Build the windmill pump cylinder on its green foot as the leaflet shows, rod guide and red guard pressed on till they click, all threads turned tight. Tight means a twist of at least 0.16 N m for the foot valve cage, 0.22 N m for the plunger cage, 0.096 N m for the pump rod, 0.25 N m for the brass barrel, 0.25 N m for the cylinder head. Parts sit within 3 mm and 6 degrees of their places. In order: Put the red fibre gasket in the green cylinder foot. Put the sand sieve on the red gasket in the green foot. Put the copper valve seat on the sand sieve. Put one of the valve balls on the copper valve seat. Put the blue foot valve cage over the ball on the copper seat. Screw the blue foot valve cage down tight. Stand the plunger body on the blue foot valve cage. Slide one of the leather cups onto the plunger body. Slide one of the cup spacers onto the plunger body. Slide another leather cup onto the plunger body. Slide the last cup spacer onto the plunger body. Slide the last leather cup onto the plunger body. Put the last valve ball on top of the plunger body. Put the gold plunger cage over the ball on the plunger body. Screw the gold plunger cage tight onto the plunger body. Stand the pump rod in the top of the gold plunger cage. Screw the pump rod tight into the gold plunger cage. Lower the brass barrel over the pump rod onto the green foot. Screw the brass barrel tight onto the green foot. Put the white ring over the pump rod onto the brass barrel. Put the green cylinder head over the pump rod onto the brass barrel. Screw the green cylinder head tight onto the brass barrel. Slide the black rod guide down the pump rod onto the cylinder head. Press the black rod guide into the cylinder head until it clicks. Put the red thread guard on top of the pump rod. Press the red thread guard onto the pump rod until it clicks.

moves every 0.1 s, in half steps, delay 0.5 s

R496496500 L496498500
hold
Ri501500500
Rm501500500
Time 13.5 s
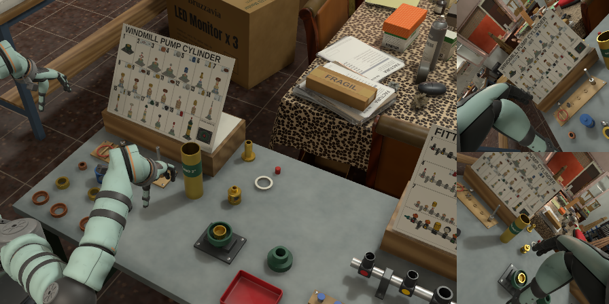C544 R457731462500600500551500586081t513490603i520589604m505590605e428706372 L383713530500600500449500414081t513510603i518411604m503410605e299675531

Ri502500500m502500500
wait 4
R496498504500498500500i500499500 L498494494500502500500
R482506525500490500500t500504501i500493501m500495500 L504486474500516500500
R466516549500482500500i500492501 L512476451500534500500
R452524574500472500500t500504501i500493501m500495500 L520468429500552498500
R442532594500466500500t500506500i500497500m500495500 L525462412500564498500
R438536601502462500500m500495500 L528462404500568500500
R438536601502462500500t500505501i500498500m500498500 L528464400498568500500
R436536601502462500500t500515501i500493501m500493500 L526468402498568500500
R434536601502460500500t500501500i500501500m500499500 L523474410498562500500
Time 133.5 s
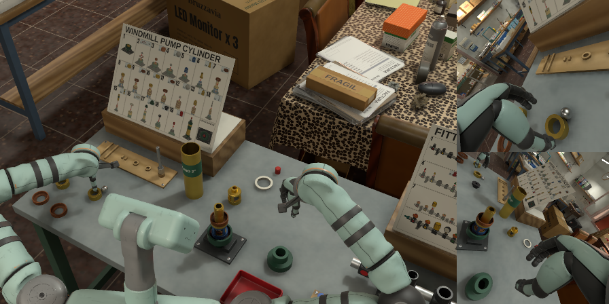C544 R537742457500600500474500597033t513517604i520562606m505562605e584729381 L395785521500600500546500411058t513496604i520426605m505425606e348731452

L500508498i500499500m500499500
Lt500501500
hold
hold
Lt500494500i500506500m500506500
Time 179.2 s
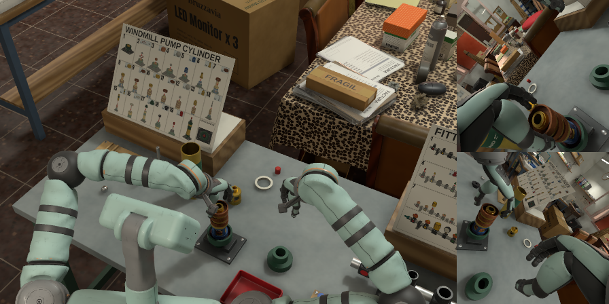C544 R537742457500600500474500597033t513517604i520562606m505562605e584730381 L493760473500600500439500421058t513496605i520425605m505426605e404717465

L423498540
L402506552
L393512556
L393516556
L395518558
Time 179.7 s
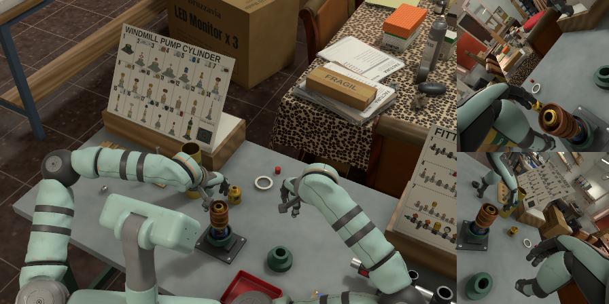C544 R538742457500600500474500597033t513517604i520562606m505562605e584730381 L489755476500600500439500421058t513496605i520425605m505426605e401715464

L395520558
L395522556
L395526556
L395528556
L397530556
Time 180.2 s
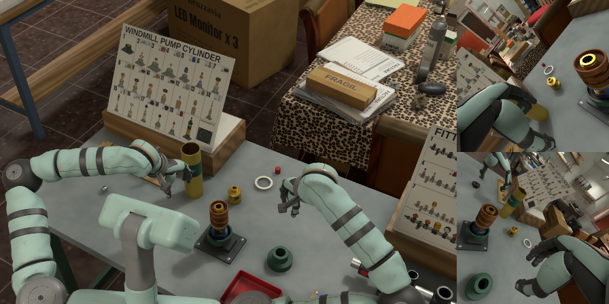C544 R537742457500600500474500597033t513517604i520562606m505562605e584730381 L462759491501600500439501421058t513496605i520425605m505426605e376723465

L397532556
L399536554
L402540552
L410546549
L425550540
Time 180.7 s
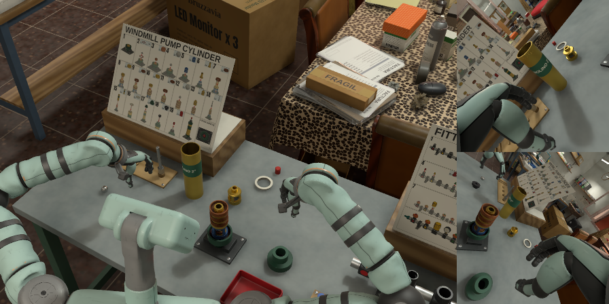C544 R537742457500600500474500597033t513517604i520562606m505562605e584730381 L436766506500600500439500421058t513496605i520425605m505426605e354734458

L446546528
L475536512
L494522502
hold
L500498498
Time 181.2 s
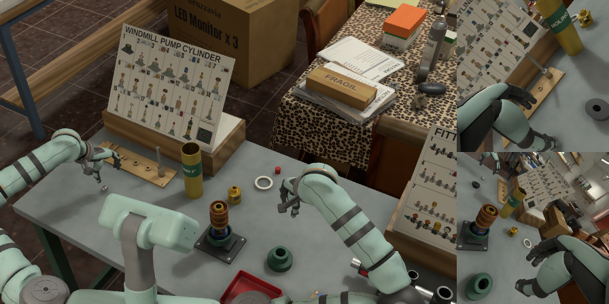C544 R537742457500600500474500597033t513517604i520562606m505562605e584730381 L407779523500600500439500421058t513496605i520425605m505426605e343743451

hold
hold
hold
hold
L502496496
hold
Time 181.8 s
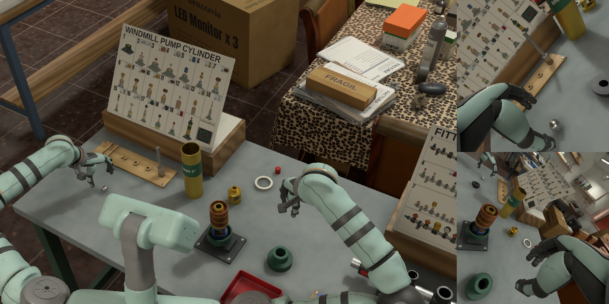C544 R537742457500600500474500597033t513517604i520562606m505562605e584730381 L402786526500600500439500421058t513496605i520425605m505426605e341747450

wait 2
L500520498t500496500i500506500m500506500
L500544498t500490500i500511500m500511500
L498546498t500490500
L498536498t500496500i500505500m500505500e502508502
L498526496t500497500i500503500m500502500e502506502
L498516496t500501500i500501500
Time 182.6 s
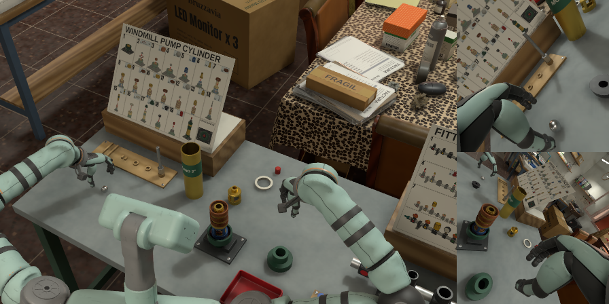C544 R537742457500600500474500597033t513517604i520562606m505562605e584730381 L402786525500600500439500421058t513496605i520425605m505426605e341747450

L498508498t500496499i500503499m500503499
Lt500498500i500501500m500501500
Lt500497500i500501500m500502500
L500496498t500499500i500499500m500499500
Lt500497500i500502500m500502500
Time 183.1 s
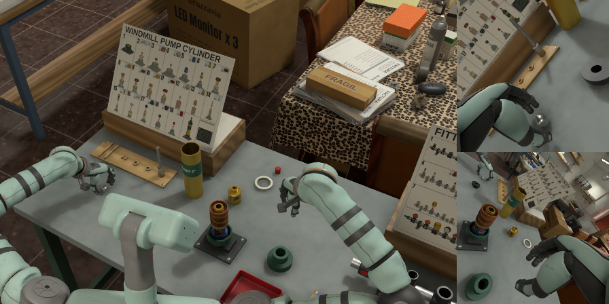C544 R537742457500600500474500597033t513517604i520562606m505562605e584729381 L402797525500600500439500421039t513487605i520436605m505436605e341750450

Lt500492500i500508500m500508500
Lt500488500i500511500m500511500
Lt500493500i500507500m500506500
Lt500495499i499502500
Lt500494498i499501499m500502499
L500496498
